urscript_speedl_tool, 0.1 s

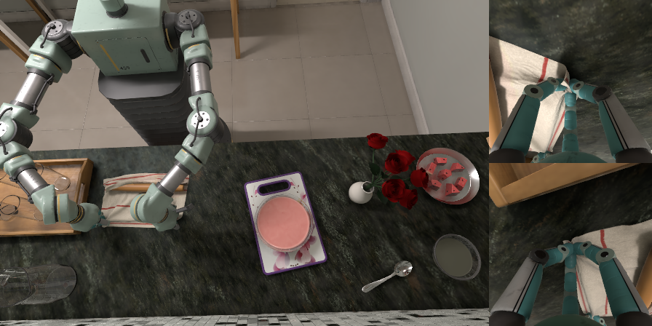R -553 973 151, 0 100 0, 69 0 73, 0, tips 0 -2 146, 5 7 146, -7 4 142. L -293 974 152, 0 100 1, 73 0 -69, 2, tips 0 4 147, 8 -8 147, -11 -6 144. Base. Camera 1899, -4 93 36, 100 4 0

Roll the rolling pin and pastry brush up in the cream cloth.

speedl(in_tool([0.000, 0.012, -0.043, 0.00, 0.00, 0.00]), a=5) # right
rq_move(207) # right
set_thumb([0.000, 0.000, 0.000]) # right
set_index([0.000, 0.000, 0.000]) # right
set_middle([0.000, 0.000, 0.000]) # right
speedl(in_tool([0.011, 0.000, -0.040, 0.00, 0.00, 0.00]), a=5) # left
rq_move(208) # left
set_thumb([0.000, 0.000, 0.000]) # left
set_index([0.000, 0.000, 0.000]) # left
set_middle([0.000, 0.000, 0.000]) # left
set_base([0.000, 0.000, 0.00])
